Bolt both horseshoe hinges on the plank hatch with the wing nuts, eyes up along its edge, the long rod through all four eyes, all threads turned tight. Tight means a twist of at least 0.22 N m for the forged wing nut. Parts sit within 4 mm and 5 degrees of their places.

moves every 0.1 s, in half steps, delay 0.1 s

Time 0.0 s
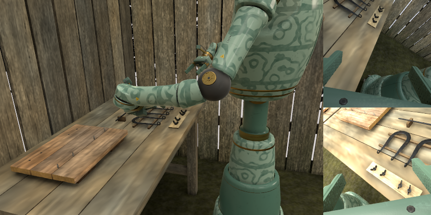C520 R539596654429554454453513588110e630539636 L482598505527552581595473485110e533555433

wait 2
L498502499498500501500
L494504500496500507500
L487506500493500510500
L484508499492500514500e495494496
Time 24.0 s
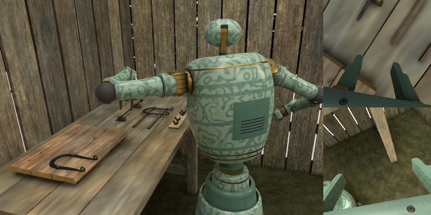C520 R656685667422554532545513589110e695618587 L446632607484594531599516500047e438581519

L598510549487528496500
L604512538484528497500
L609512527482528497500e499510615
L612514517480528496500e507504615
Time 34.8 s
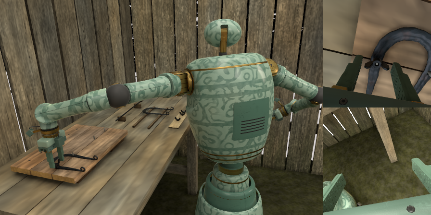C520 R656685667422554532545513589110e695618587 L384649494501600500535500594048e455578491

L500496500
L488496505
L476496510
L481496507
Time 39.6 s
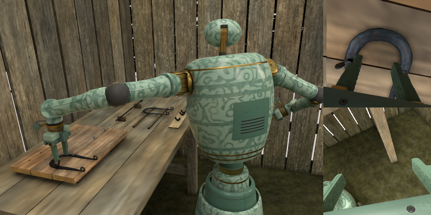C520 R656685667422554532545513589110e695618587 L388648505499600500535501594048e459575488

L525500451e528500475
L485500460e494506505
L456500472e464512529
L458502479
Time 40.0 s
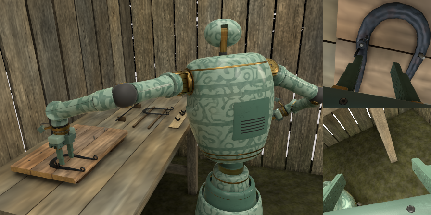C520 R656685667422554532545513589110e695618587 L391648497500600500535500594047e459577487

L478504477
L488504486
L487502496
hold
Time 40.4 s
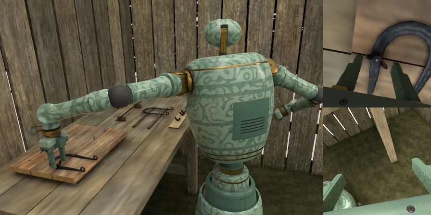C520 R656685667422554532545513589110e695618587 L386649494500600500535500594048e457578490

L498500501
hold
hold
L498500499
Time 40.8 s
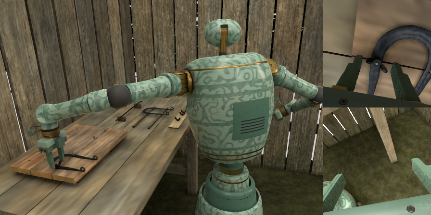C520 R656685667422554532545513589110e695618587 L385649494500600500535500594048e456578491

L496500499500500500478
hold
hold
hold
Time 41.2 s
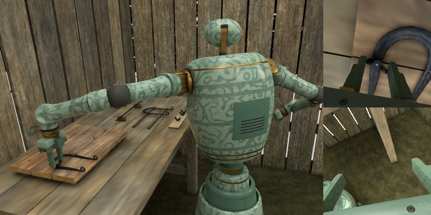C520 R656685667422554532545513589110e695618587 L384649494500600500535500594035e455578491

L500498500500508500500
L500498500500546500500
L500498500500588500500
L500498500500608500500e498500501
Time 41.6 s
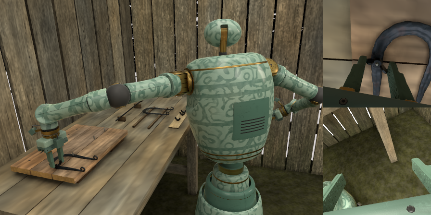C520 R656685667422554532545513589110e695618587 L384649494500600500555500583035e455578491

L500498500502610501500
L501498498502594501500
L501498498500580500500
L499498498500558500500
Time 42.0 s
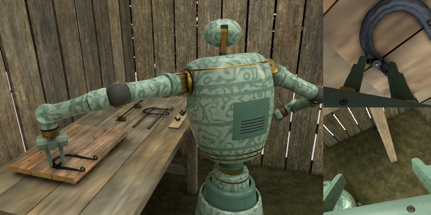C520 R656685667422554532545513589110e695618587 L384649494500600500597500524035e455577491

L498498499500542500500
L498498499500534500500
L499498498500530500500e501506498
L499498498500530500500
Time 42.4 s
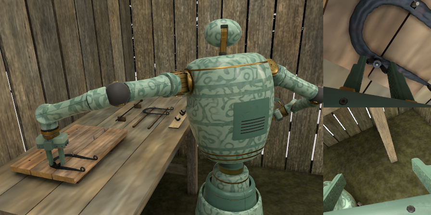C520 R656685667422554532545513589110e695618587 L384649494500600500600500493035e455576492

L499498498500528500500
L499498498500522500500
L499498498500516500500
L499498498499512502500
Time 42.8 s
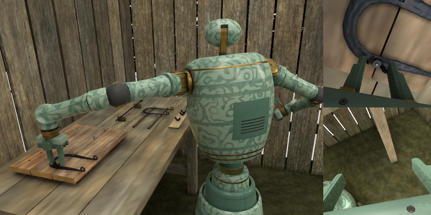C520 R656685667422554532545513589110e695618587 L385649494500600501597500476035e455577492

L499498498499512502500
L500500500500500500500
hold
hold
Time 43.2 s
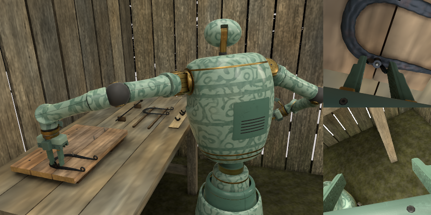C520 R656685667422554532545513589110e695618587 L385649494500600501596500472035e455577492

hold
hold
L500500500500498500513
hold
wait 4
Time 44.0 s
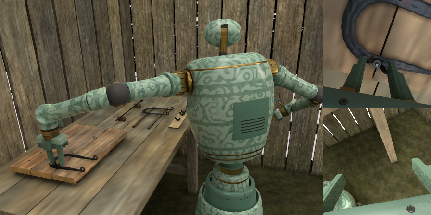C520 R656685667422554532545513589110e695618587 L385649494500600501596500473043e455577492

L501498498
L500478500
L501452502
L506444527499502502500
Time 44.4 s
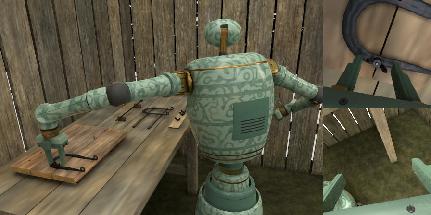C520 R656685667422554532545513589110e695618587 L384647494500600501596500474048e455576491

L516450559501502504500
L523464584502504507500e522482482
L525476595502504509500e517492484
L529484603503504511500e514496488
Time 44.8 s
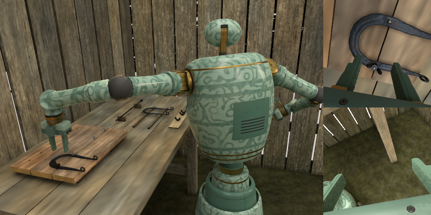C520 R656685667422554532545513589110e695618587 L387637505497600501596503472048e459570489

L533488604505504512500e511496491
L537490605508504515500e512504489
L540490604510504516500e509508490
L543490599510504516500e504510495
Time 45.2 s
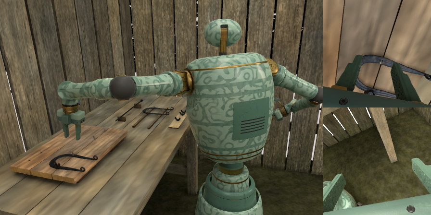C520 R656685667422554532545513589110e695618587 L394634527487599504594513469048e461569486

L547492600510504516503e501512496
L550492597512506514500e499514498
L556492598514506510500e490516505
L558492597514506508500e484516512
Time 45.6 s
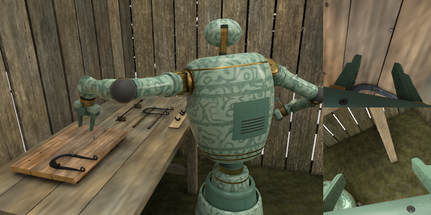C520 R656685667422554532545513589110e695618587 L405632551475596512590528468051e461572486

L560494593513506506500e478514518
L558496591512506502500e472514525
L562498592511506499500e462518535
L560498591509506497500
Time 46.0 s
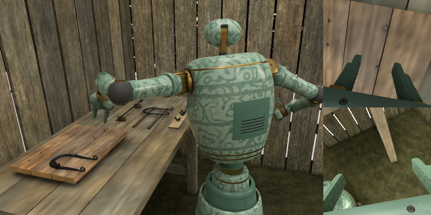C520 R656685667422554532545513589110e695618587 L416631569472594521588534467051e457574490

L559496595511506493500
L559500595509506490500
L559500595507506492500
L565500591505506491500
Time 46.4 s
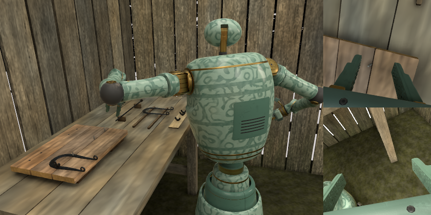C520 R656685667422554532545513589110e695618587 L429630590477593529588533466051e447577501

L570502586505506489503
L579504578503506489500
L584504569499506489500
L592504561495506488500
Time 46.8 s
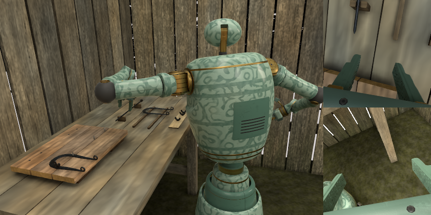C520 R656685667422554532545513589110e695618587 L446631610486594532589526462054e436582525

L597506552493506488500
L600508541489506488500
L604510529485506489500e497514606
L604512521484506491500e505506606
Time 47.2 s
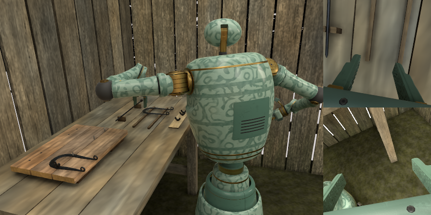C520 R656685667422554532545513589110e695618587 L468633621495597526589516457054e434586547

L606512515481506492500
L607516513479506494500
L604520517480504498500
L601526520484504499500
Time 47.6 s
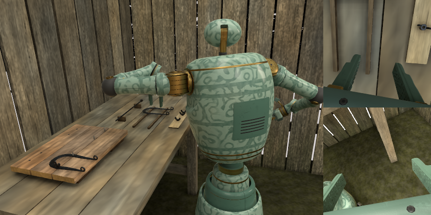C520 R656685667422554532545513589110e695618587 L488636624501599514588506453054e437588565

L597532523485506500500
L587534522489506501500
L574536518491504502500
L547538512
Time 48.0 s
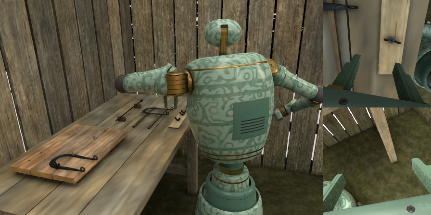C520 R656685667422554532545513589110e695618587 L509642629500600502586501449054e448592588

L524540505
L506526502
hold
hold
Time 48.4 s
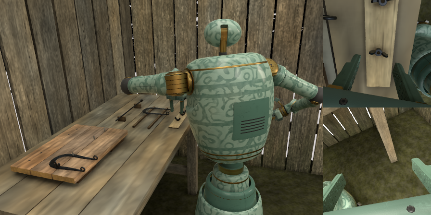C520 R656685667422554532545513589110e695618587 L515650631500600500586500449054e453596594

hold
L502524499500502500497
L506548500500502500494
L504550499500502500500
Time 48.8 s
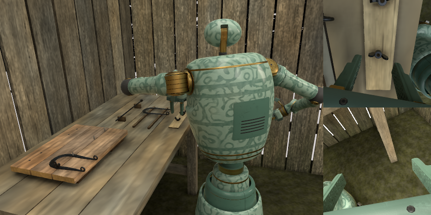C520 R656685667422554532545513589110e695618587 L516654631500600500585500448048e453598594

L502538501
L500520500500500500500
hold
hold
